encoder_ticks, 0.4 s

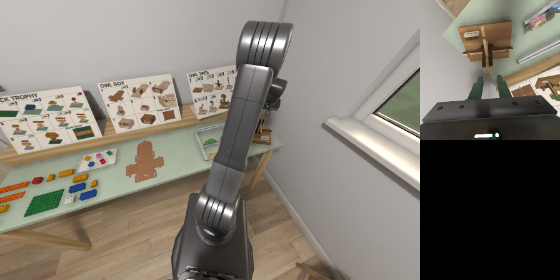R joints 19 38 77 7 40 -17, 634 -243 207, 42 -5 -91, 12 99 0, 30. Torso joints 420. Base. Camera -89 6 711, 68 7 -73, 10 -100 0
2261,2485,2927,2132,2503,1859,30,420,0,0,2048

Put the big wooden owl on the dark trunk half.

2171,2436,3022,1965,2463,2217,30,420,0,0,2048
